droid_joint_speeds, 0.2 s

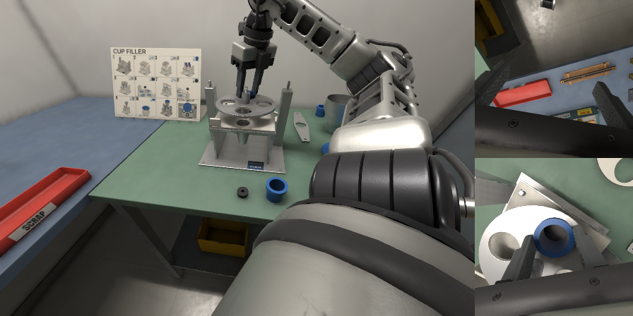R joints 150 82 -121 97 -84 107 28, 379 -474 187, 20 -5 -98, -25 -97 -1, 49. L joints -14 143 63 94 -32 111 -127, 287 184 357, 0 0 -100, 0 100 0, 110. Torso joints 307. Base. Head -51 40. Camera 93 -66 340, 48 -60 -64, -78 -62 0

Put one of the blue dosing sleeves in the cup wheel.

[0.00, 0.01, 0.00, 0.01, -0.01, 0.00, 0.00, 0.44, 0.00, 0.00, 0.00, 0.00, 0.00, 0.00, 0.00, 0.00, 0.000, 0.000, 0.000, 0.00, 0.00, 0.00]
